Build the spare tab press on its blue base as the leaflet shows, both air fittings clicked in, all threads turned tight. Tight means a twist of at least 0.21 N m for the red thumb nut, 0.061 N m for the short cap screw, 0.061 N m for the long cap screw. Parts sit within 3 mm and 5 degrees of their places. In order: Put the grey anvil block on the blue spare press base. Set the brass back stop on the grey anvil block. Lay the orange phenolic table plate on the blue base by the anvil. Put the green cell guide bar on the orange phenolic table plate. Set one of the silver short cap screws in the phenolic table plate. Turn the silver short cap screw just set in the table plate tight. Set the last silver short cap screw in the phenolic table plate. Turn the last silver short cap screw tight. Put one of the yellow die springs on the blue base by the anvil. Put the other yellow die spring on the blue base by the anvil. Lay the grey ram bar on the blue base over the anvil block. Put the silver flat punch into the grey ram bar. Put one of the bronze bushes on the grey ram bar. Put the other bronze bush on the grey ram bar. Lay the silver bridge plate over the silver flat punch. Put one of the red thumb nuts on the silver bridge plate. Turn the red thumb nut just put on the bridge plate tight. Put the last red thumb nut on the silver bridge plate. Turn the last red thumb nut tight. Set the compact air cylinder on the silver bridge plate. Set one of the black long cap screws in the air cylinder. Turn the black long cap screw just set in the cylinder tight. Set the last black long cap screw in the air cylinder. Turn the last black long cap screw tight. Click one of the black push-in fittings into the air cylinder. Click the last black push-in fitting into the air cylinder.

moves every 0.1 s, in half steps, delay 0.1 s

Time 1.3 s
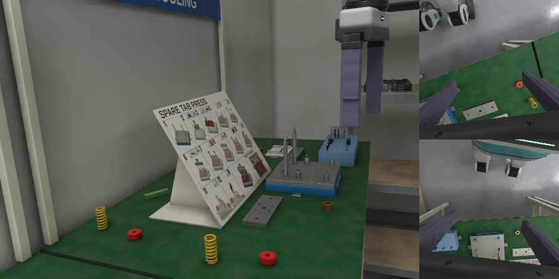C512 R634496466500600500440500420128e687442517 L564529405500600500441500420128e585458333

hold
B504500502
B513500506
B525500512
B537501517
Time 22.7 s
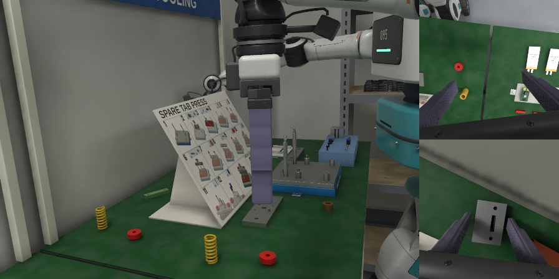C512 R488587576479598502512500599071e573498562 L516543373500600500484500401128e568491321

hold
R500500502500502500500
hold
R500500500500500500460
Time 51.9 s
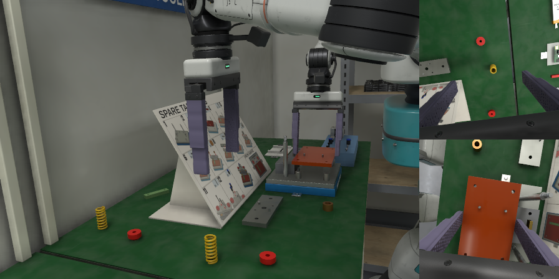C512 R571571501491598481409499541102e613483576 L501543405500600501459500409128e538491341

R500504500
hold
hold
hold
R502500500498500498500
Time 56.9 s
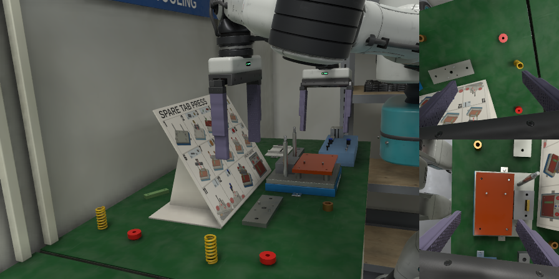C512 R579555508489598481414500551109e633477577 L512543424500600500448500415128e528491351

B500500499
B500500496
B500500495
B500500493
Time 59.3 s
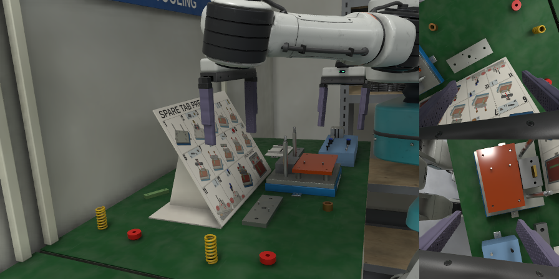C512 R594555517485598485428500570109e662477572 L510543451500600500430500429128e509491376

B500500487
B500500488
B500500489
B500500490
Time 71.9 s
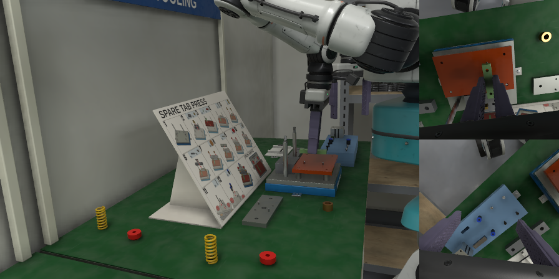C512 R614554553500600500404500473109e688482568 L568568495492600503460499409015e517467456

L500514500
hold
hold
L500498500500502500500
L500502500
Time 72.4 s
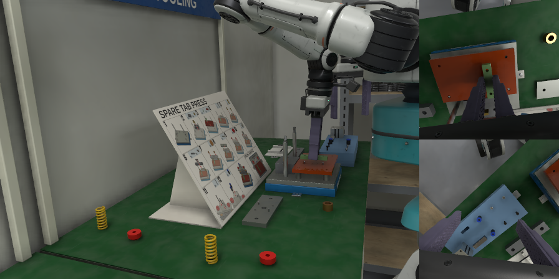C512 R614554553500600500404500473109e688482568 L568571496492600503459500409015e517469458

L498506500
L498508502
L500508502
L500510500
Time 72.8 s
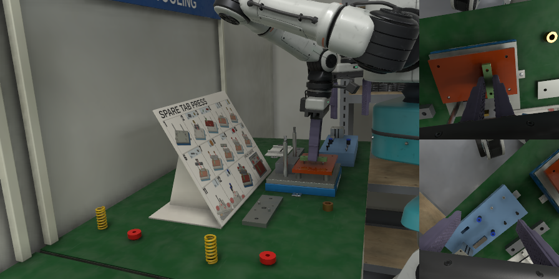C512 R614554553500600500404500473109e688482568 L568572496492600503459500409015e517470458

L500510498
L500500500
hold
hold
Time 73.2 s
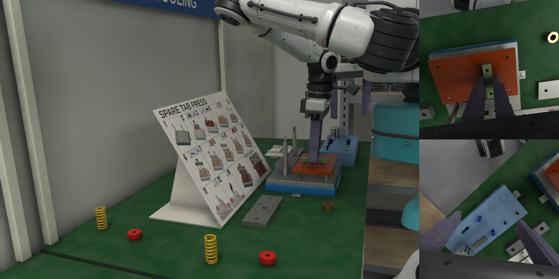C512 R614554553500600500404500473109e688482568 L568573496492600504459500409015e517470458

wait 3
L500500498
L500502496
hold
hold
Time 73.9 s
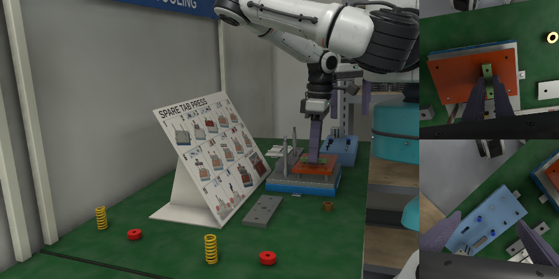C512 R614554553500600500404500473109e688482568 L568573495492600503459500409015e517470458

L498502500
L498502498
hold
hold
hold
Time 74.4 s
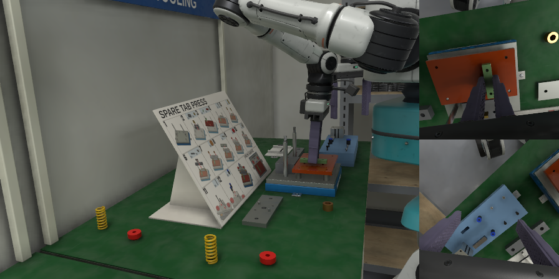C512 R614554553500600500404500473109e688482568 L567573495492600504459500409015e516471458

L500500500
L500504500
L500506500
L500508500
L500506500
L500504500
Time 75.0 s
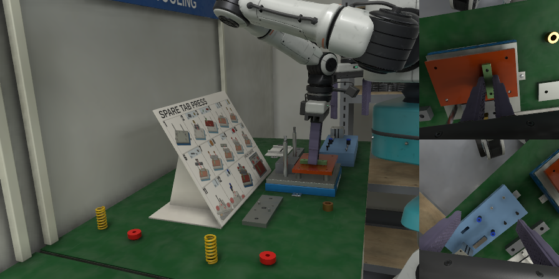C512 R614554553500600500404500473109e688482568 L567575495492600503459500409015e516471458

hold
hold
L500502500500500500511
hold
hold
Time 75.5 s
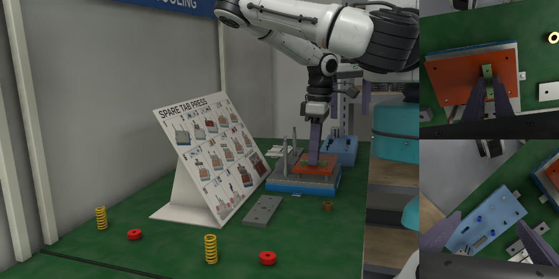C512 R614554553500600500404500473109e688482568 L567575495492600504459500409015e517471459

hold
L500494500
L500484500
L500476500
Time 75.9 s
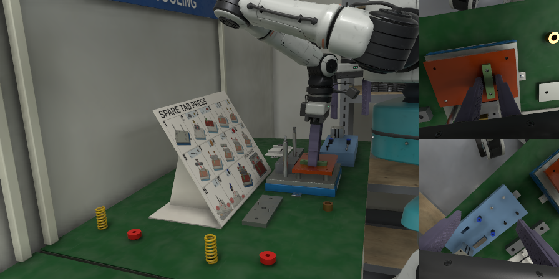C512 R614554553500600500404500473109e688482568 L567575495492600503459500409026e517471459

L500474500
L502480500
hold
hold
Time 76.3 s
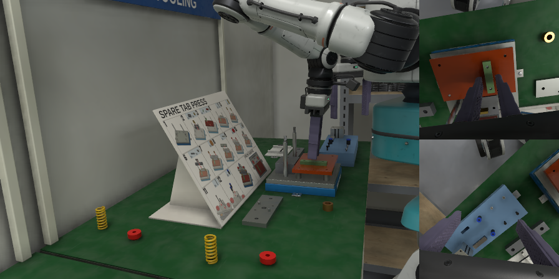C512 R614554553500600500404500473109e688482568 L568570495492600504459500409026e516469457

hold
R497510494500492500460 L491494495500502500500
R492522487500482500460 L480486488500506500500
R485540476500468500460 L457478475500514498500
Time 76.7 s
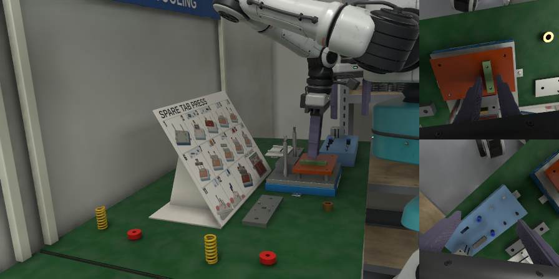C512 R614555552500600500404500471109e687482568 L567569495492600504458500409026e516468456

R482554466500456500500 L435476461498520498500
R479560462500450500500 L422474451498524498500e457494392
R480558464500452500460 L415474448496528498500e461498380
R485544474500464502460 L411474446496528498500e469512373
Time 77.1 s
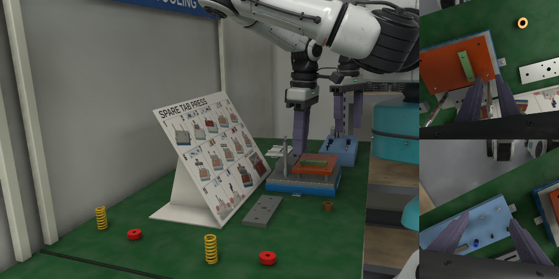C512 R610565546501600500418500443069e680486570 L554564487494600504446500416026e507467438

R490528483500476502460 L409476444496528498500e479522372
R495512491500488500460 L409474442496528498500e489528374
R500504496500498500478 L409474444496530498500e501528387
L409474444496528498500
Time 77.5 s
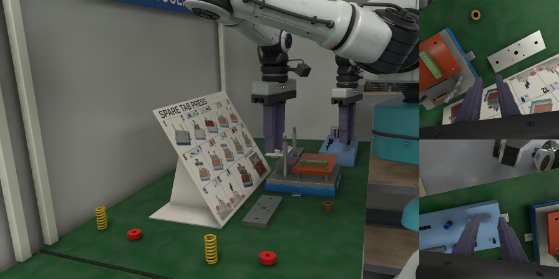C512 R608572541500600500431500428027e675488571 L535558475497600503429500429026e502472409

L409474446496528500500
L411476446496528500500
L420478451496526500500
L439482463496518500500
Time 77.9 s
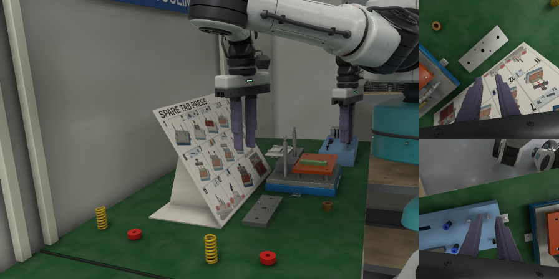C512 R608572541500600500430500428023e675488571 L516553463500600502415501447026e505480387

L459488477496512500500
L479494490
hold
L498500500
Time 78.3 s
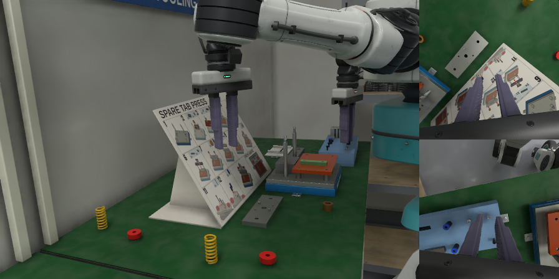C512 R608572541500600500430500429023e675488571 L506550457501600500410501456026e507484382

hold
R500502500
R500508500
R500518502500498500500
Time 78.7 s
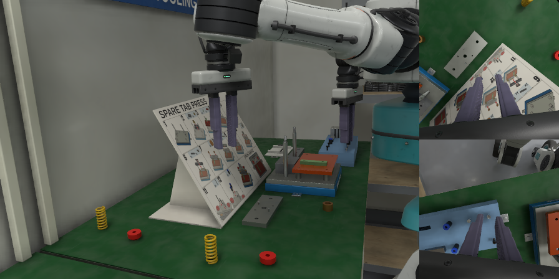C512 R608573541500600500430500429023e675488571 L506550457500600500410500456026e507484382

R498524502
R498528500
R500524500
R500516502
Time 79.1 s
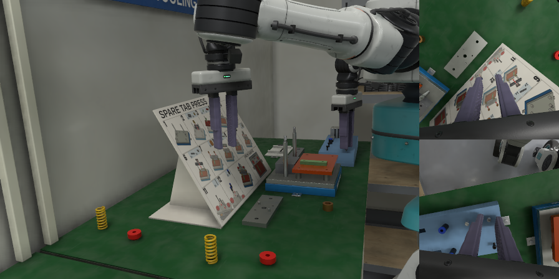C512 R608578542500600500431500428023e674491572 L506550457500600500410500455026e507484382

R500508500
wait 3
R500500500500500500476
hold
hold
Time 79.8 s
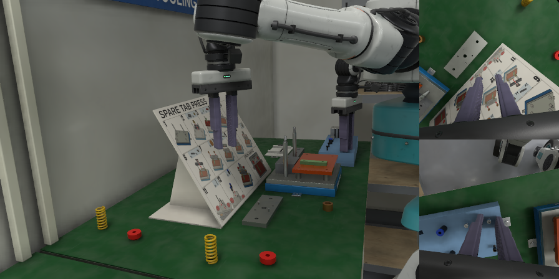C512 R608579542500600500431500428023e674492572 L506550457500600500410500455026e507484382

hold
hold
hold
R500494500
R500484500
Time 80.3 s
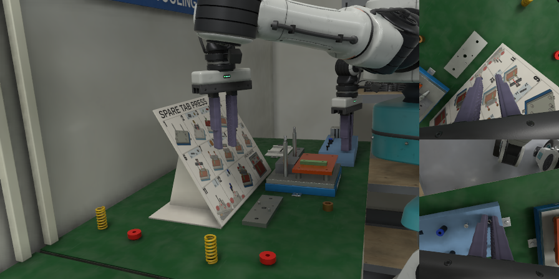C512 R608579542500600500431500428007e674492572 L506550457500600500410500455026e507484382

R498472498
R495458493500496500500e498474498
R485456478500488500500
R469466457500478500500
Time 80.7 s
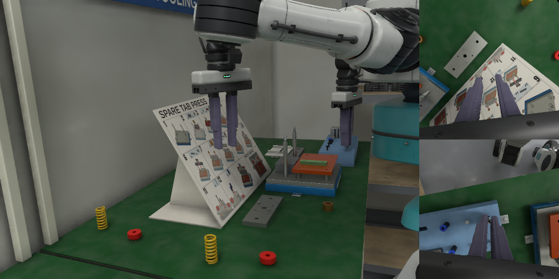C512 R607573541500600500431500427007e674488571 L506550457500600500410500455026e507484382

R454478439500468498500
R443486426500460498500
R440494421498458500500e398488486
R442496422498460502500
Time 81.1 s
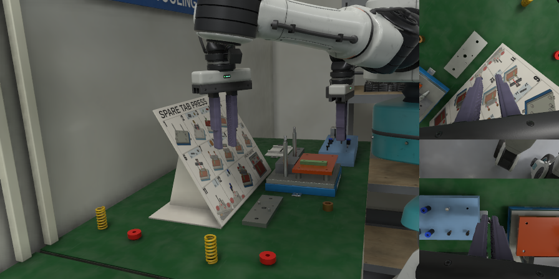C512 R598568529501600501450501413007e657485571 L506550457500600500410500455026e507483382

R452498435498466502500
R466500456498476502500
R481500474498486502500
hold
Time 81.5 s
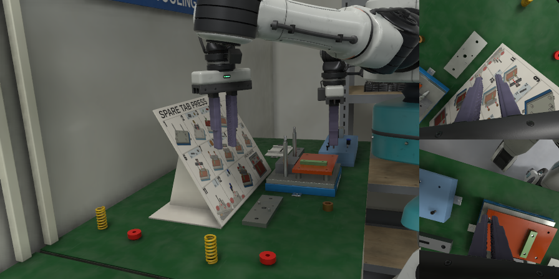C512 R588567515500600500473500404007e640484566 L506550457500600500410500455026e507483382

hold
hold
R500502500502500500500
R498506498
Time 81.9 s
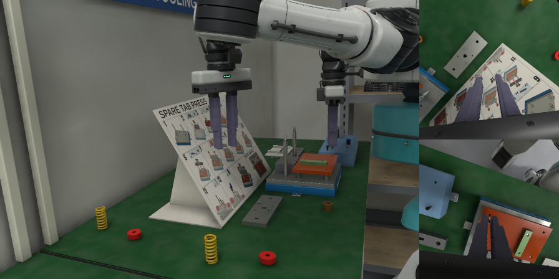C512 R587567514500600500476500403007e639484566 L506550457500600500410500455026e507484382

R498512498502500498500
R500518500502500498500
R500516500
R500510500
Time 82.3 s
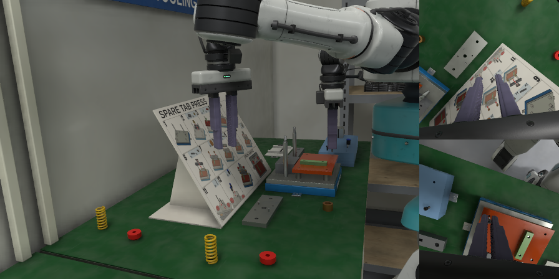C512 R587570513501600501476501403007e637485565 L506550457500600500410500455026e507484382

R500504500
hold
hold
R500502500
R500504498
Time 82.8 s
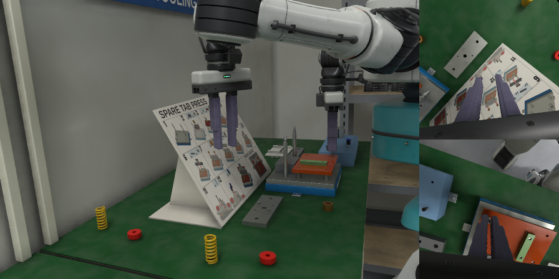C512 R587571513501600501476501403007e637486565 L506550457500600500410500455026e507484382

R500508498500500502500
R500510500
R500510500
R500500500
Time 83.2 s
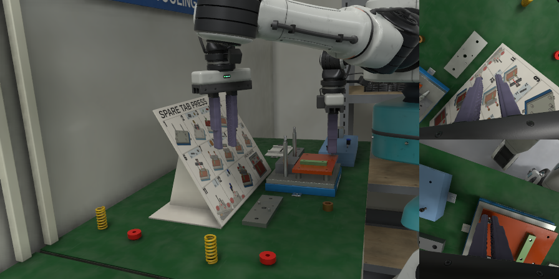C512 R587572513500600501476501403007e636487565 L506550457500600500410500455026e507484382

hold
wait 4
R500498500
R500496500
R500494500
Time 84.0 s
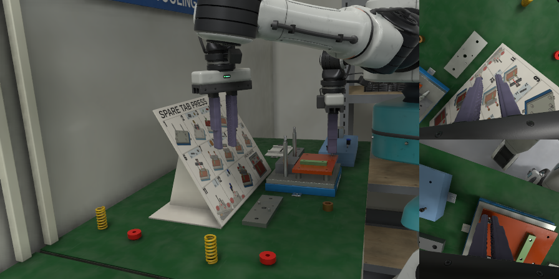C512 R587572513500600501476501403007e636487565 L506550457500600500410500455026e507484382

hold
R500498500
R500498500
hold
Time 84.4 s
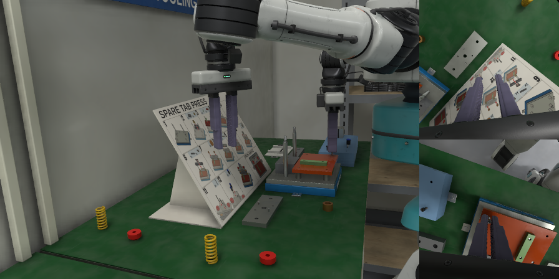C512 R587571513500600501476501403007e637486565 L506550457500600500410500455026e507484382

hold
hold
R500504502500502498500
R500506502
R500508502
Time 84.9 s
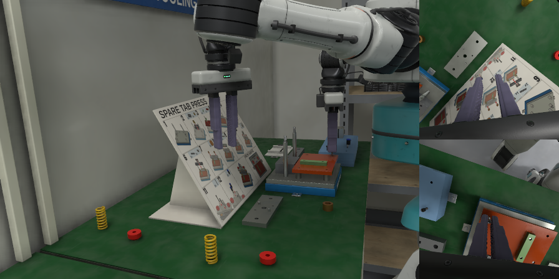C512 R587572513501600501475501403007e637486565 L506550457500600500410500455026e507484382

R500510500
R500510500
R500510500
R500510500
